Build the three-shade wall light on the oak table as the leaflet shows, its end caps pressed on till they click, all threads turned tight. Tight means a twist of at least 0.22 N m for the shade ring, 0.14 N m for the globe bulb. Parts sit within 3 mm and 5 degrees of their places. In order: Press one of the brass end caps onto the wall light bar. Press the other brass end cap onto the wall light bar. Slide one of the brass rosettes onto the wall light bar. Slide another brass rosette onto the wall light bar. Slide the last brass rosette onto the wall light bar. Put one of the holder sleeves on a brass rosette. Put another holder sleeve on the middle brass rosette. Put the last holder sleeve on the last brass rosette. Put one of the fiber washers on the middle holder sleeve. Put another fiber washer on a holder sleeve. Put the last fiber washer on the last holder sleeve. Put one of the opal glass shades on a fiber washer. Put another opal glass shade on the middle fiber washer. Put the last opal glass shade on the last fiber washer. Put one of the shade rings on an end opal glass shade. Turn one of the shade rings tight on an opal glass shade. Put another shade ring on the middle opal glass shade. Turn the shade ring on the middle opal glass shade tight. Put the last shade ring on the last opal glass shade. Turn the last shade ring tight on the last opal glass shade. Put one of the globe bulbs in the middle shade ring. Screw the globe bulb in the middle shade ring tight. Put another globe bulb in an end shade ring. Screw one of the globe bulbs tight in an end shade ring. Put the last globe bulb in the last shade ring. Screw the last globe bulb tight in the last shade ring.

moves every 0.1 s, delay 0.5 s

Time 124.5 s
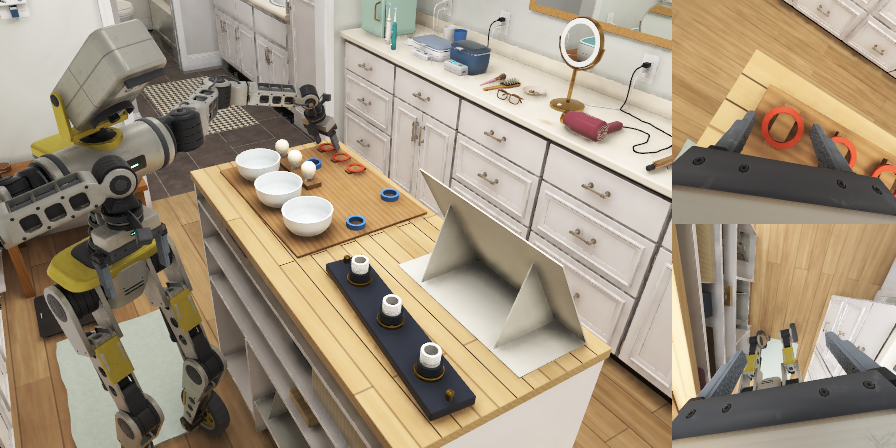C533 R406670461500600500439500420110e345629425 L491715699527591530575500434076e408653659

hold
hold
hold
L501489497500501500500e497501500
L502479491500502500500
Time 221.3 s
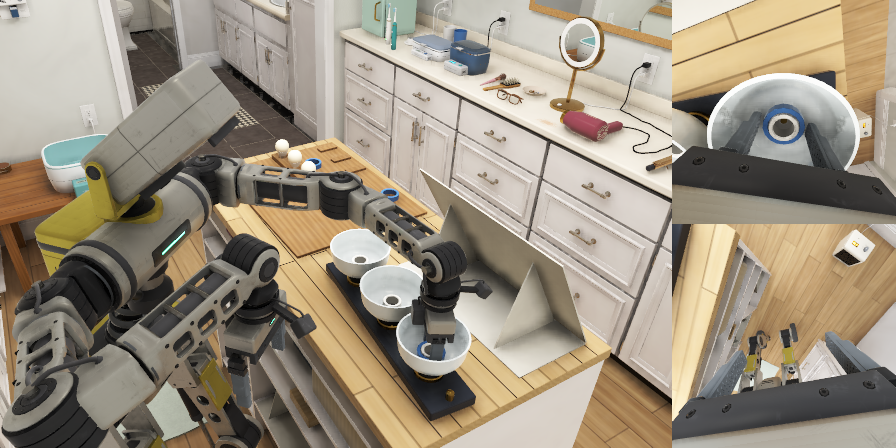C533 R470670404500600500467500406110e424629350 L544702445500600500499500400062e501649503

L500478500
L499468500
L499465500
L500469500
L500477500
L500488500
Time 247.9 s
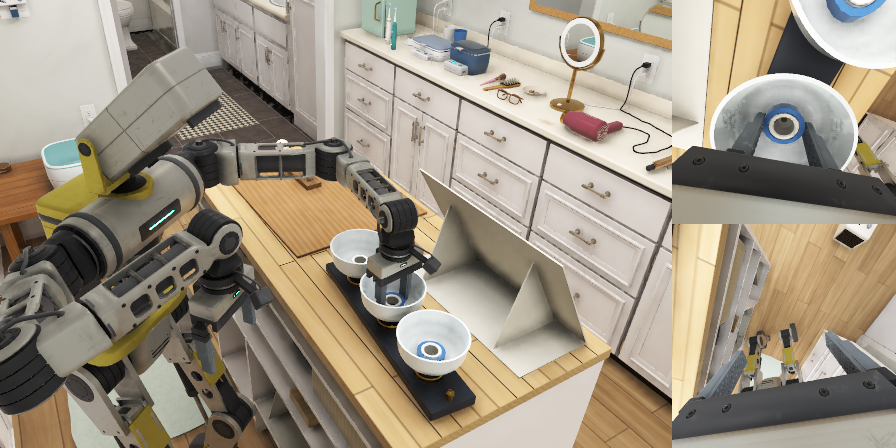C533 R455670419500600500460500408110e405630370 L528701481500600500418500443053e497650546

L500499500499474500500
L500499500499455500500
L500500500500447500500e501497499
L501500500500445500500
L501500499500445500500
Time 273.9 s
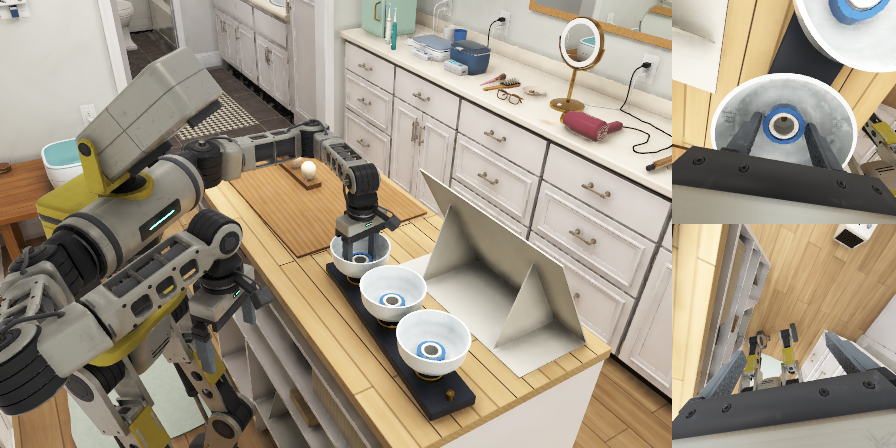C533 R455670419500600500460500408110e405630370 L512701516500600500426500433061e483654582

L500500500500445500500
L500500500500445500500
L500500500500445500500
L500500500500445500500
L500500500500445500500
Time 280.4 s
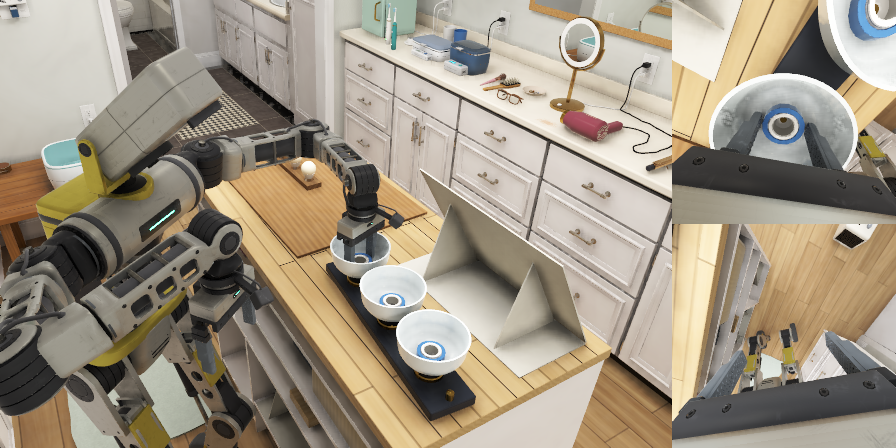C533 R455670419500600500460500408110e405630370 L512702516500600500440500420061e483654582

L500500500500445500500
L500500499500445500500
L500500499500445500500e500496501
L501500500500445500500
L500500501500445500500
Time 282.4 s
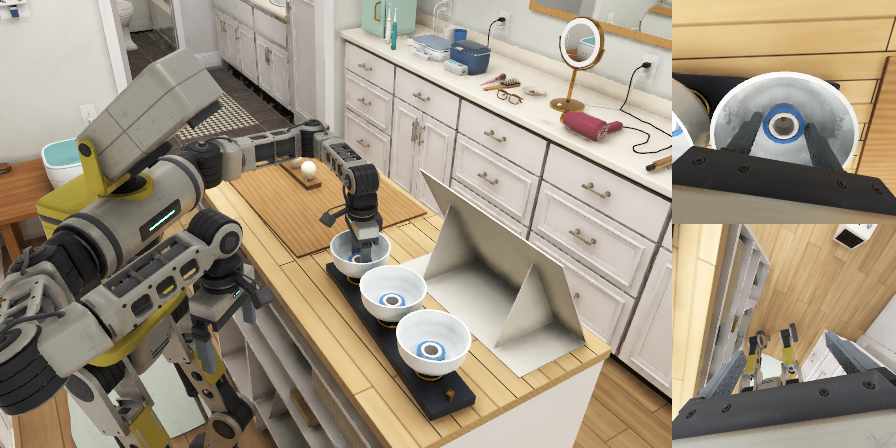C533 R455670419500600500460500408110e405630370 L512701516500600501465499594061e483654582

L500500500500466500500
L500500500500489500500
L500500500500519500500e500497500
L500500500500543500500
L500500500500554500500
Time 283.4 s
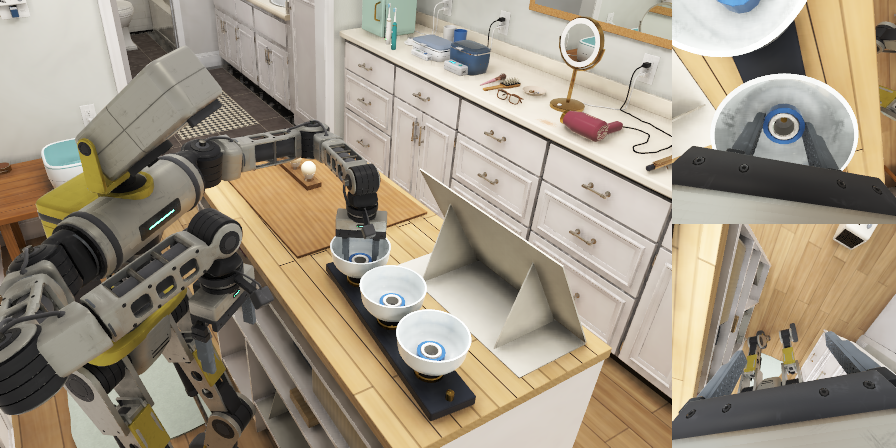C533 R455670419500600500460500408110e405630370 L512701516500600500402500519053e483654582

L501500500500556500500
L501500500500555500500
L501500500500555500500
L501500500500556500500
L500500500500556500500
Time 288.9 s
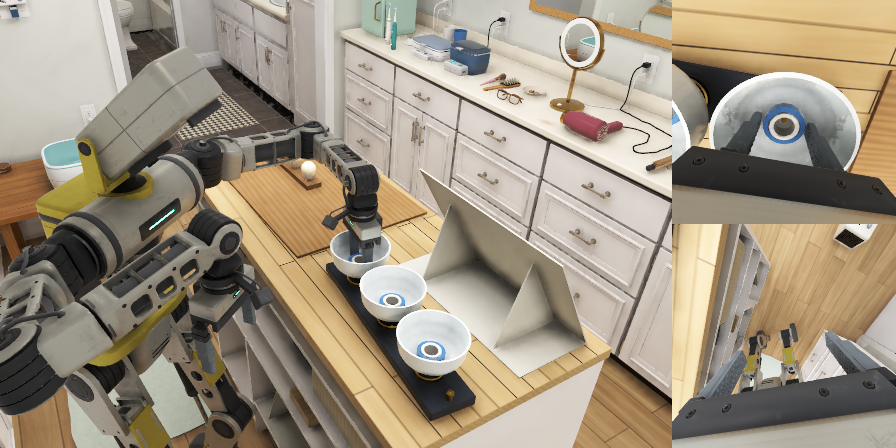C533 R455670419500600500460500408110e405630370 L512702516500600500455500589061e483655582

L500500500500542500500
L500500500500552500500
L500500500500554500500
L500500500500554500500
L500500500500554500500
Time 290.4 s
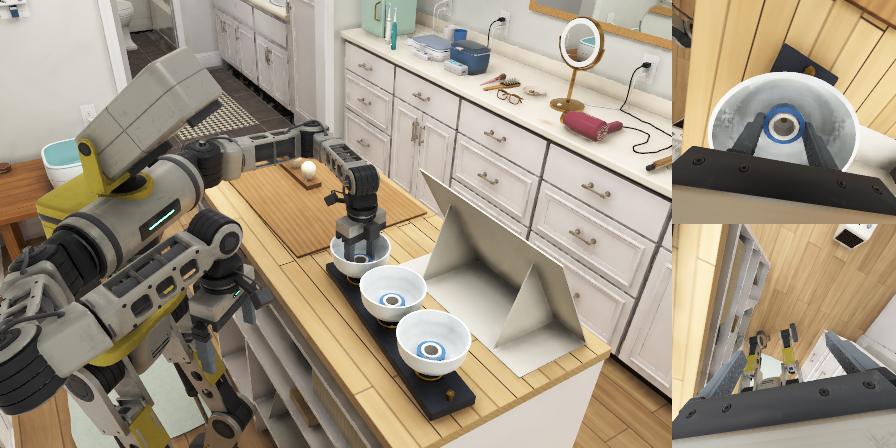C533 R455670419500600500460500408110e405630370 L512702516500600500583500556053e483654582

L500500500500554500500
L500500500500554500500
L500500500500554500500
L500500500500554500500
L500500500500554500500e500498500
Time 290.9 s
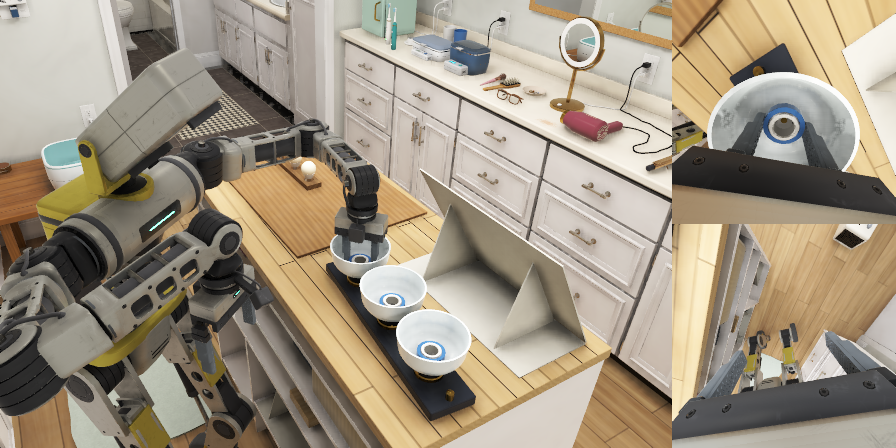C533 R455670419500600500460500408110e405630370 L512702516500600500591500459053e483654582

L500500500500551500500
L500500500500534500500
L500501500500515500500
hold
hold
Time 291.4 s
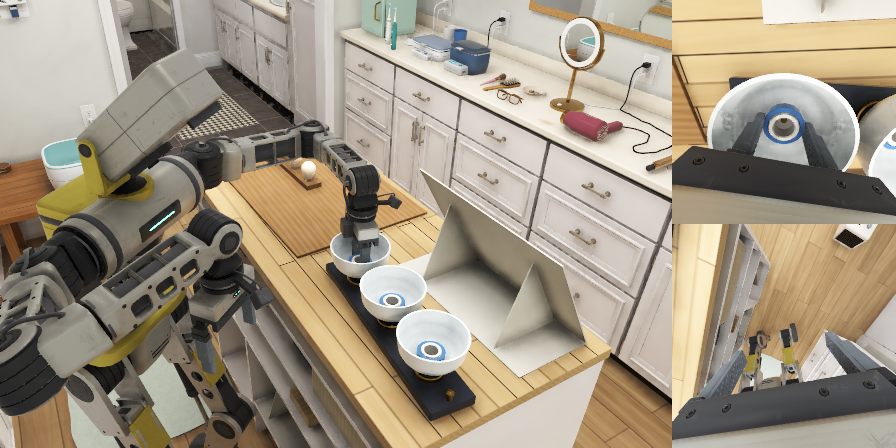C533 R455670419500600500460500408110e405630370 L512702516500600500515500401053e483654582

L500501500500502500510
L500501500500502500508
L500500500
hold
hold
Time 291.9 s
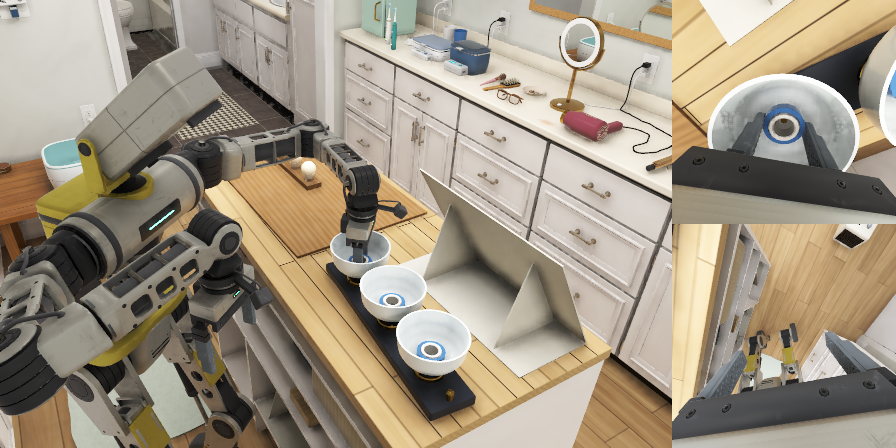C533 R455670419500600500460500408110e405630370 L512702516500600500478500403053e483654582

L500500500
hold
hold
L500488500
L500476500
L499465502500499500500
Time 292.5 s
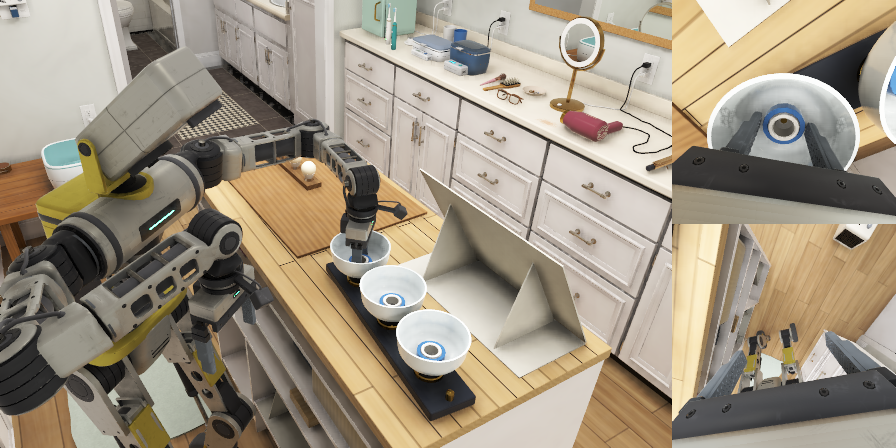C533 R455670419500600500460500408110e405630370 L512702516500600500476500403061e483654582

L497462507500497500503
L492471521500492500500
L487485536500487500500
L484495546500484500500
L482499550500483501500
L481500551500482501500
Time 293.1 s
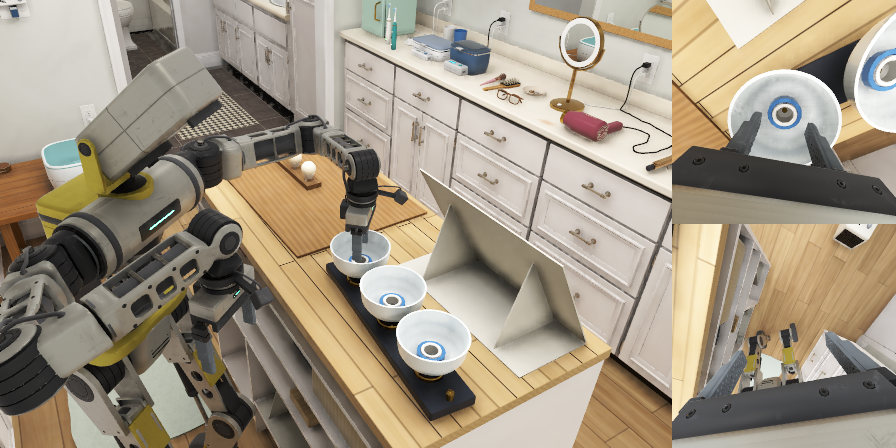C533 R455670419500600500460500408110e405630370 L512691517500600500477500403062e483651582

L480501552500481500500
L480502552500481500500
L481503552500482501500e448498523
L482504551501482501500e449501518
L481504551501481500500e449502513
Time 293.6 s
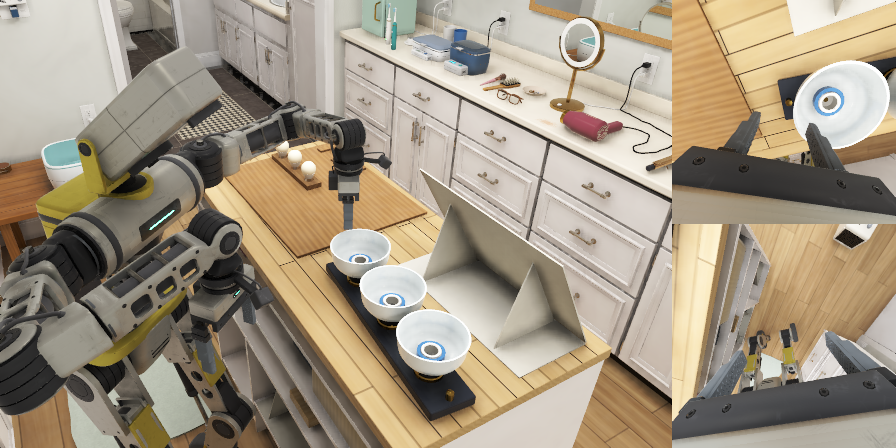C533 R455670419500600500460500408110e405630370 L504685539500600499503499400064e470648596

L481503552500481500500
L481503552500482500500
L481504552501482501500e456494501
L481504552501481501500e460490498
L481503552500481500500e464492496
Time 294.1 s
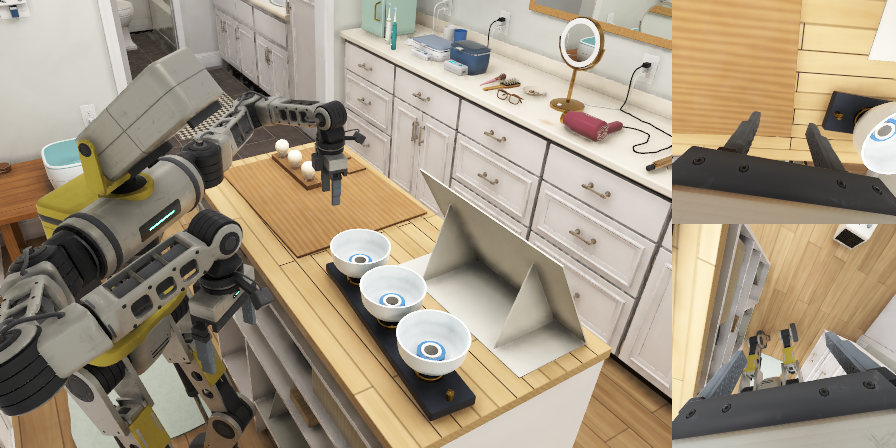C533 R455670419500600500460500408110e405630370 L494686567500600499538500408064e441647611

L482503551500482500500
L482504551501482500500
L481504552501482500500
L481503552501481500500
L481503552500481500500e489501497
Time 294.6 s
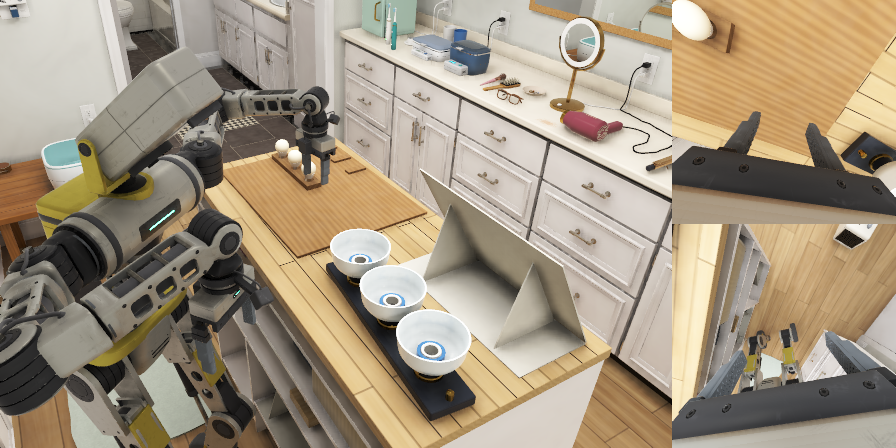C533 R455670419500600500460500408110e405630370 L483688596500600499568500427064e416645612

L481504552500482500500e495504499
L481504551501482500500
L481504551501482500500
L482503552501481500500
L482503552501481500500
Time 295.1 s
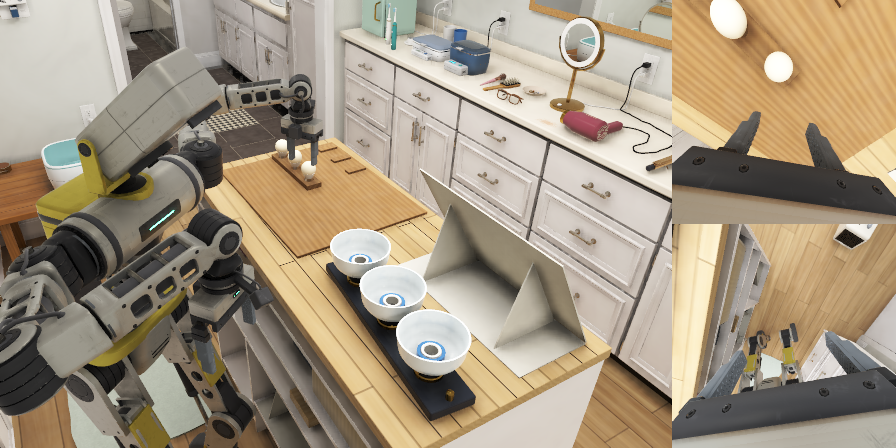C533 R455670419500600500460500408110e405630370 L473690624500600499589500455064e403643610

L482504551500482500500
L483504548500483500500e526502506
L486503545501484501500e531504504
L490502534501488501500
L494502522501493500500
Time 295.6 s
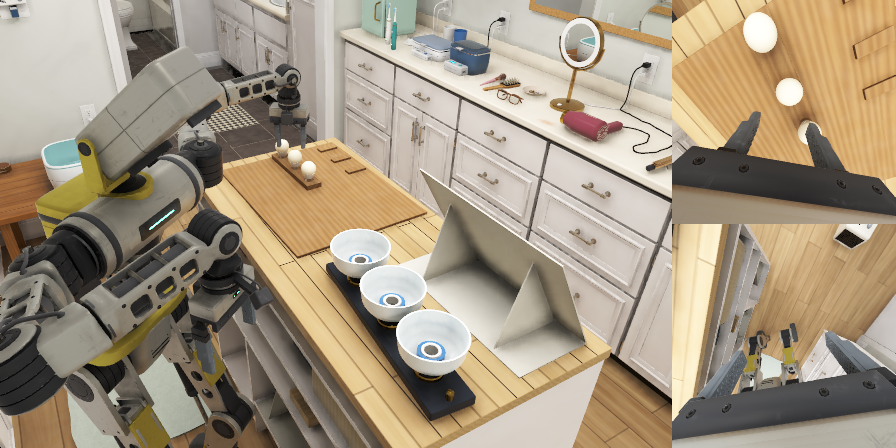C533 R455670419500600500460500408110e405630370 L462692652501600499599499488064e403644610

L497501511501497500500
L500499504501499500500
hold
L501500500
hold
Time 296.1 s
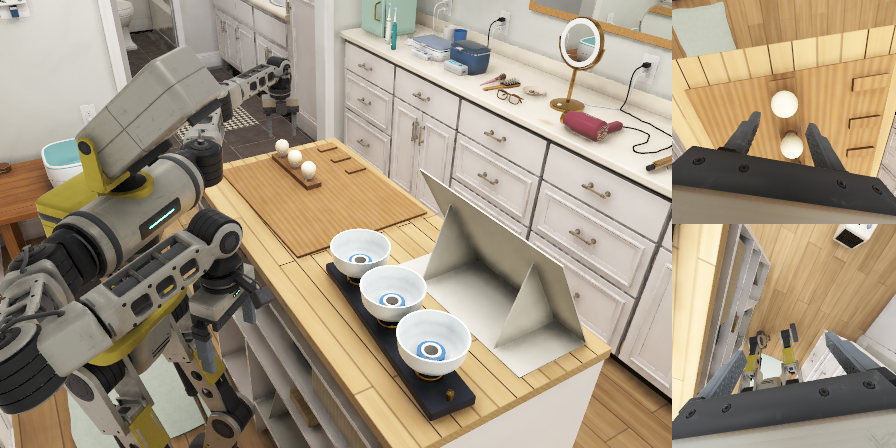C533 R455670420500600500460500408110e405629370 L454694675500600499599500516064e417644613

hold
L501509500
L501518500
L501522500
L500522500
L500521500
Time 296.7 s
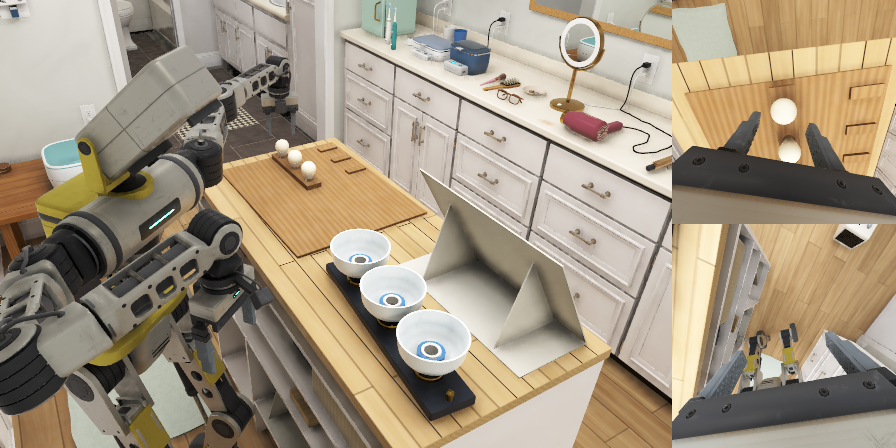C533 R455670419500600500460500408110e405630370 L453694677500600500598500518064e420644613

L500518500
L500510500
L500503500
hold
L500500500500500500468
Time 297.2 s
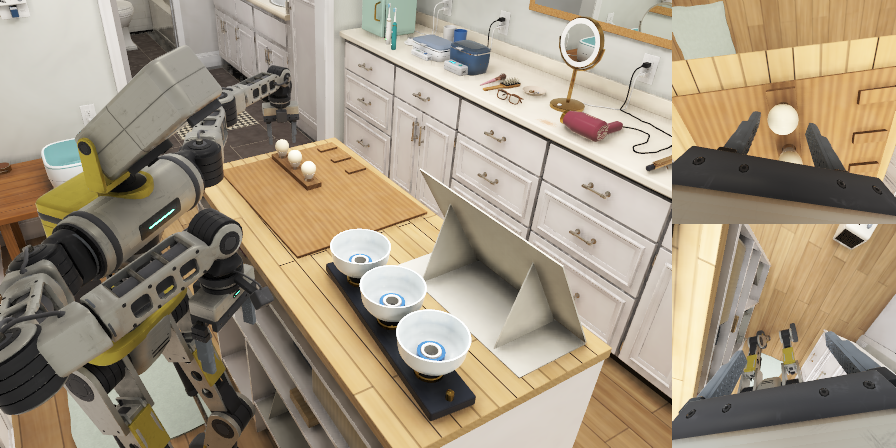C533 R455670419500600500460500408110e405629370 L454702677500600500598500518064e420648613

hold
hold
hold
hold
hold
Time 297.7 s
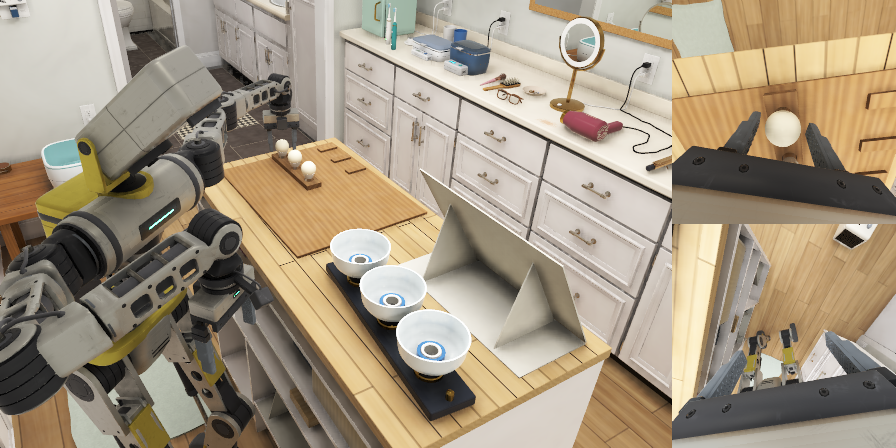C533 R455670419500600500460500408110e405629370 L454707677500600500598500518064e420650613

L500488500
L500475498500499500500
L502464492500497500500
L506458484500494500500
L511460473500490500500e478485496
L514467463499487500500e476491495
L517478455499484500500
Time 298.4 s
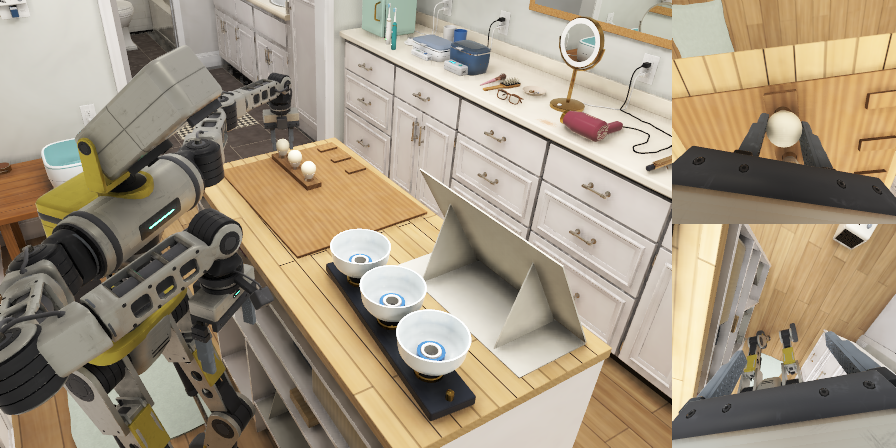C533 R455670420500600500460500408110e405630370 L454706677500600500598500518043e420649613

L519489450499482500500
L520495448499482500500
L520497447499481499500
L520497447499481500500e495502499
L520497447499481500500
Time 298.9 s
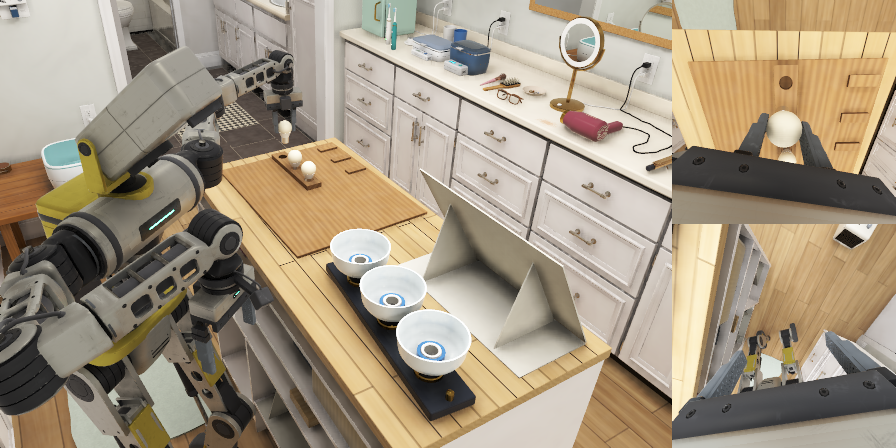C533 R455670419500600500460500408110e405630370 L458686666500600500595500532043e411641612

L521497448499481499500
L520497448499481499500
L520496447499481500500
L520496447499481500500
L521497448499482500500e520489502
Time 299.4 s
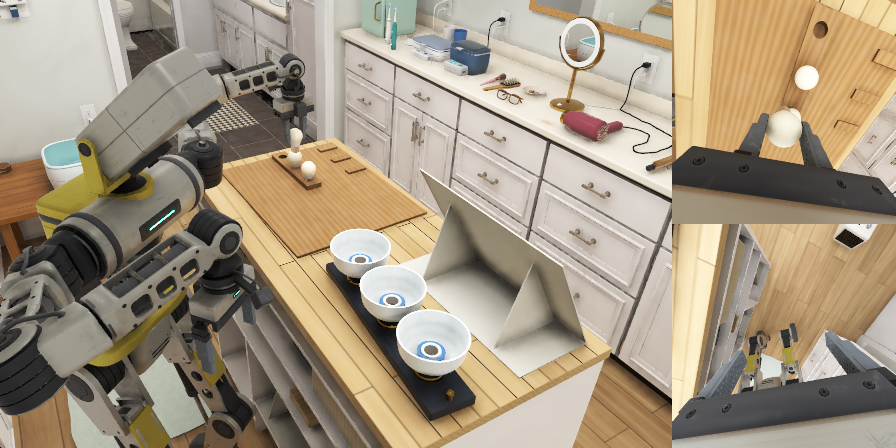C533 R455670419500600500460500408110e405630370 L468682638500600501579500562043e403640610

L521497448499482500500e524488502
L520496448499481500500e529495503
L520496448500481499500
L520497448500481500500
L520497448499481500500
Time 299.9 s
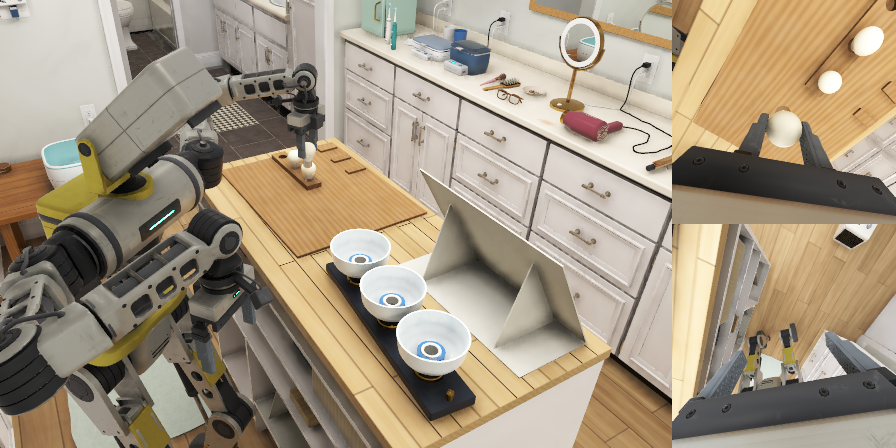C533 R455670419500600500460500408110e405630370 L479679610500600501552499585043e408637610

L520496449499481500500
L520496449500481500500
L520496449500481500500
L520497449499481500500
Re500501500 L520497449499481500500e560529469
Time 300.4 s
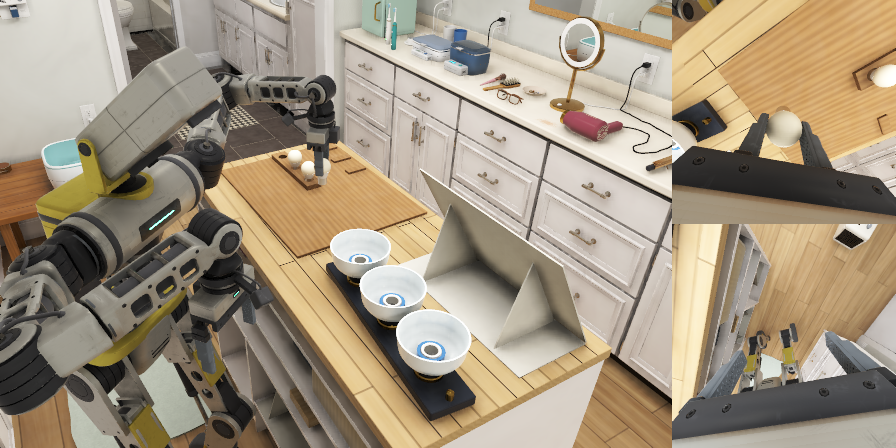C533 R455670419500600500460500408110e405630370 L490677582500600501520499598043e425635611

Re500500500 L519497448500482499500e553513465
L520496448501482499500e546501464
L519499448500481500500e540494463
Re500501500 L519501448499481500500e533488463
L520500449499481500500e528482462
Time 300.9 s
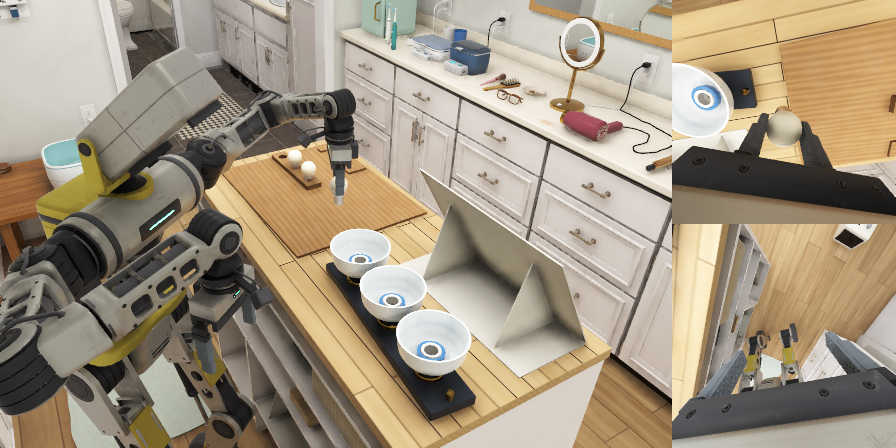C533 R455670419500600500460500408110e405630370 L501675554500600500485500599043e457647604

L520500449499481499500e524479462
L520500448500482499500e521479460
L519500448500482500500e518479457
L520500448499481500500e515481454
L520501450499481499500e512487453
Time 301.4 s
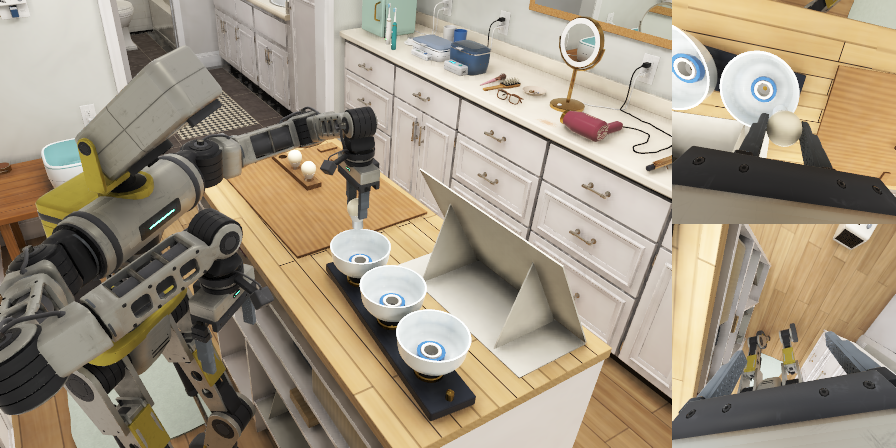C533 R455670419500600500460500408110e405630370 L511675525500600501452499588043e481648584

L518504453499483499500
L514515465499488500500
L509526478499492500500
L505527490
L501521497
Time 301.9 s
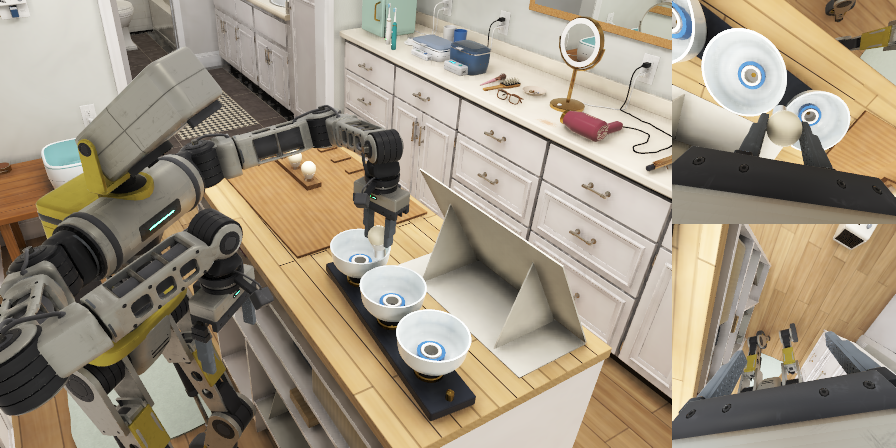C533 R455670419500600500460500408110e405630370 L522674497499600501425499566043e493637560

L500512501
L500504501
hold
hold
hold
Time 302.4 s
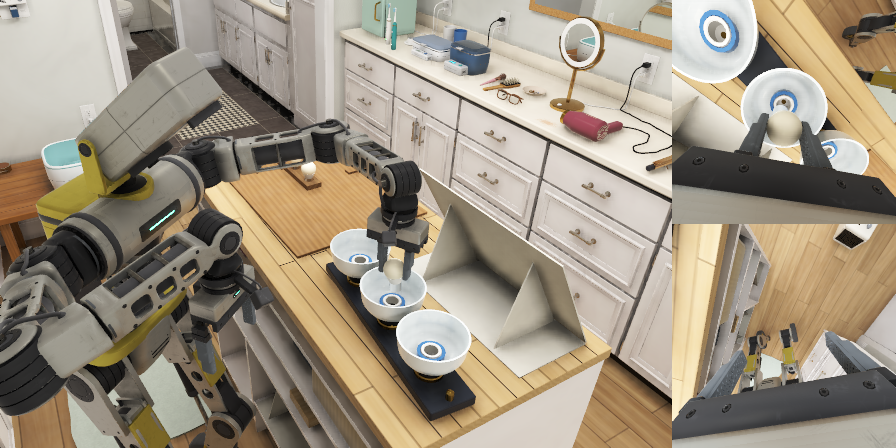C533 R455670419500600500460500408110e405630370 L528683481500600501413500549043e496638544

L500504500
L500508501
L500511501
L500511500
L500510500
L501508500
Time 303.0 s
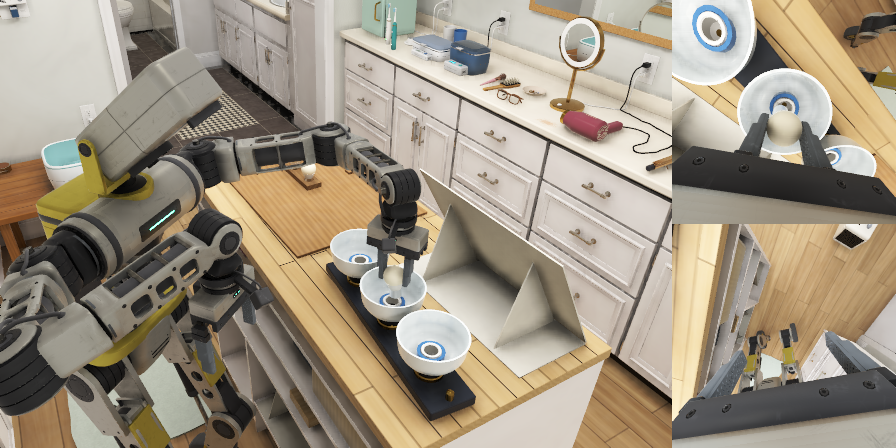C533 R455670419500600500460500408110e405630370 L528686481500600500413500550043e496640545

L502508500
hold
hold
L503500499501500501500
L502494499502500502500
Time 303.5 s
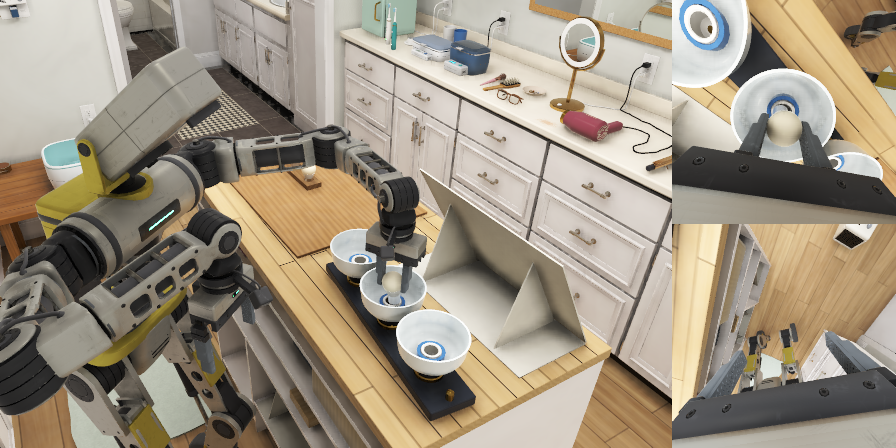C533 R455670420500600500460500408110e405630370 L527690481500600500413500550043e496642546

L501489500504499506500
L499486501506499509500
L498490499505500507500
L499497499
hold
hold
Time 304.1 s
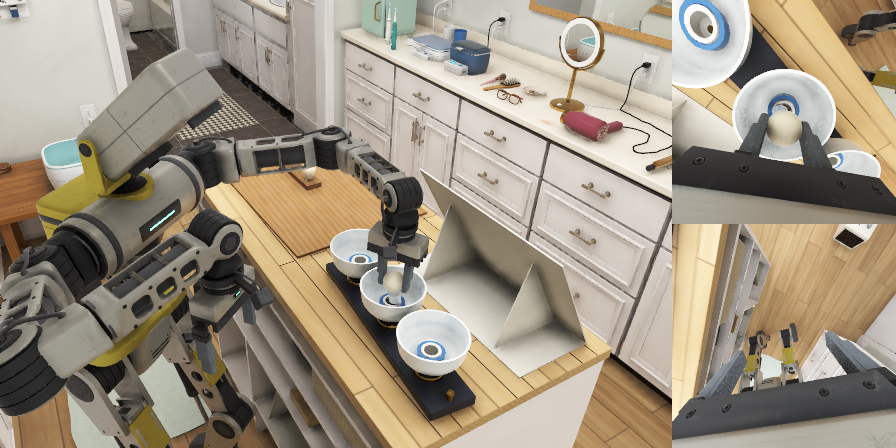C533 R456670419500600500460500408110e405630370 L528689481497600503413496550043e497642544

hold
hold
L500504500
L501508501
L501511501
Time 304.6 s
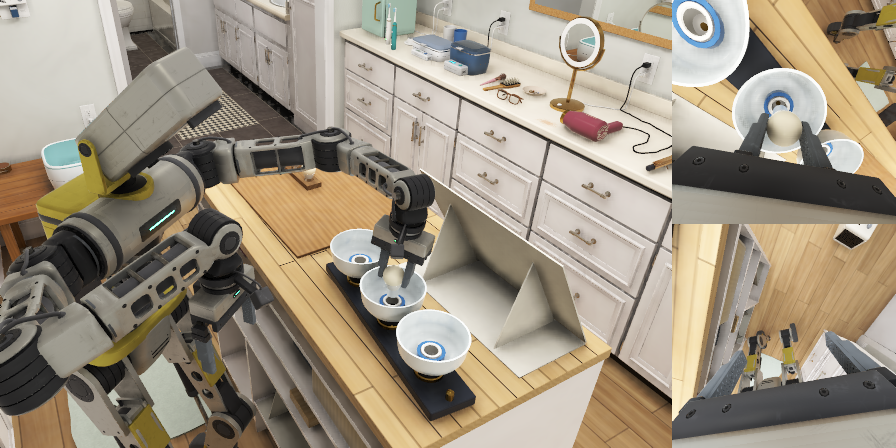C533 R455670419500600500460500408110e405630370 L527686481489599508414486549043e497640538

L500511500
L500510500
L500508500
hold
hold
L500502501500500500511
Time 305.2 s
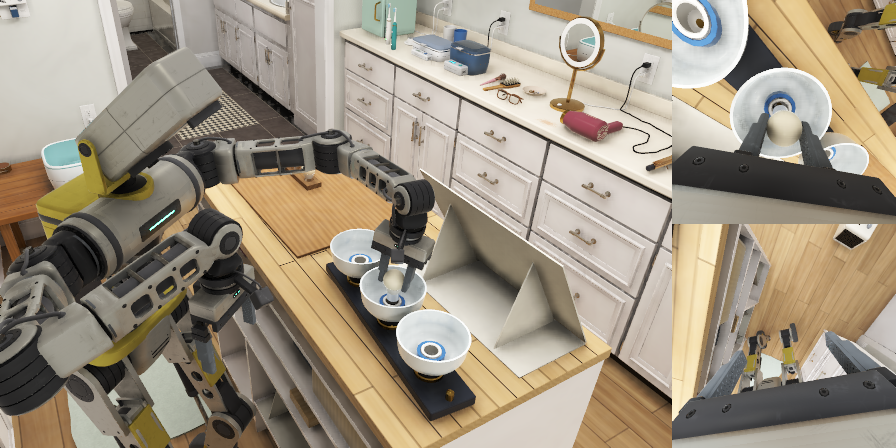C533 R455670419500600500460500408110e405630370 L528689481489599508414486549043e497641538

hold
hold
hold
L500500500500499500500
L501500499498493497500
L501499499496487494500
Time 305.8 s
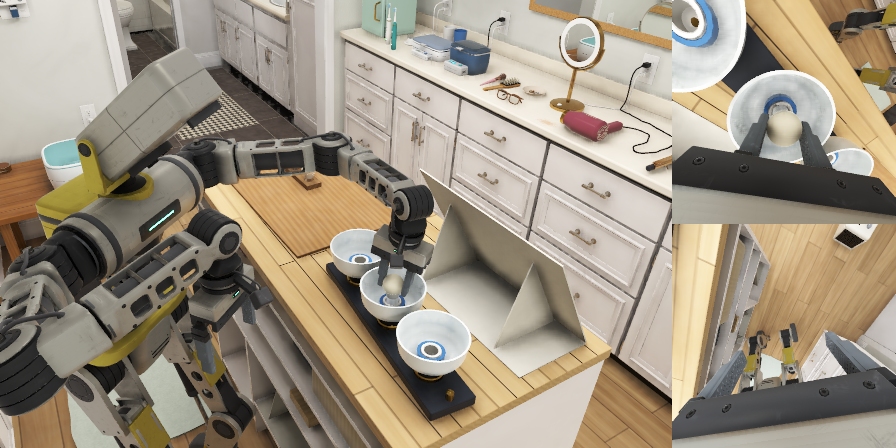C533 R455670419500600500460500408110e405630370 L528692481489599508414486549053e497643539

L501498500496484492500
L500498500496485492500
L500499500498491495500
hold
hold
hold
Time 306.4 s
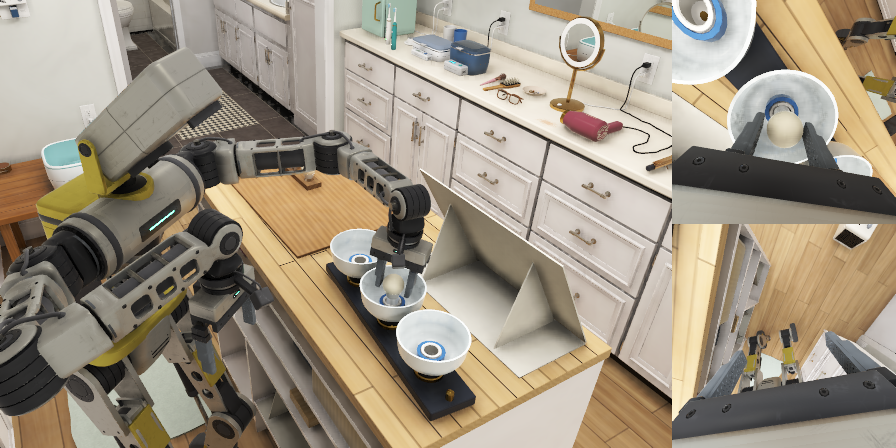C533 R455670419500600500460500408110e405630370 L528692481493600504409491540054e497643542

L500500500500477500500
L500500500500458500479
L500500500500467500500
L500501500500489500500
L501501500500518500500
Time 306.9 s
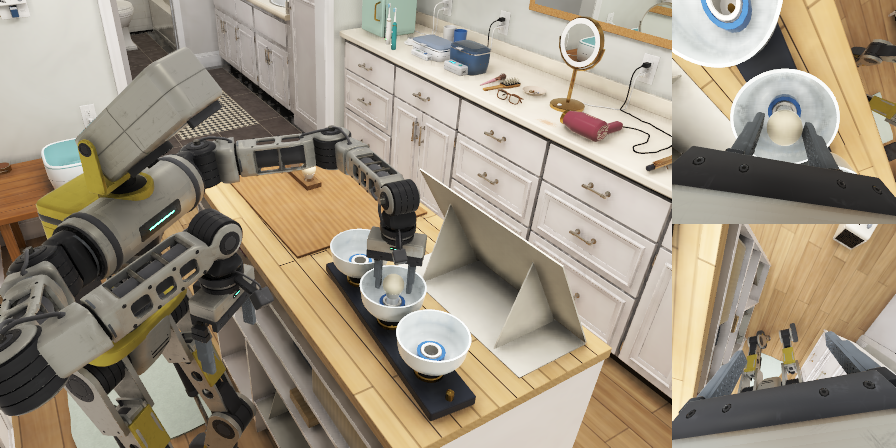C533 R455670419500600500460500408110e405630370 L528691481500600501404500527054e496643546

L501501500500542500500
L501502500500553500500
L500502500500555500500
L500502500500556500500
L500502500500556500500
